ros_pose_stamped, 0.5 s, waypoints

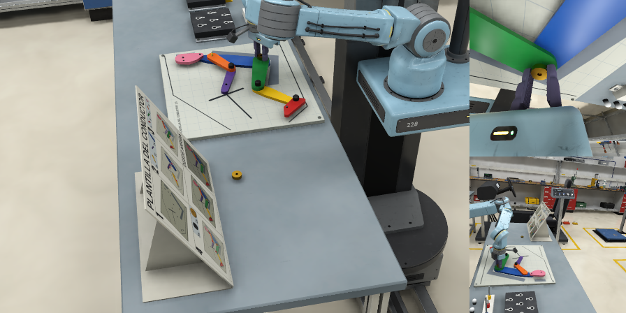R -235 -389 45, 1 0 -100, -85 -52 -1, 23. Base. Camera 1469 -709 1061, -76 10 -64, 17 98 -5
pose: {position: {x: -0.2351, y: -0.3890, z: 0.0452}, orientation: {x: -0.872, y: 0.489, z: -0.001, w: 0.003}}
gripper: {position: 0.0231}
base: {forward: 0.0000, left: 0.0000, turn_left: 0.000}

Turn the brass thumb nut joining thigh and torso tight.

pose: {position: {x: -0.2324, y: -0.3780, z: 0.0441}, orientation: {x: -0.447, y: 0.895, z: 0.002, w: 0.003}}
gripper: {position: 0.0010}
base: {forward: -0.0002, left: 0.0000, turn_left: 0.000}
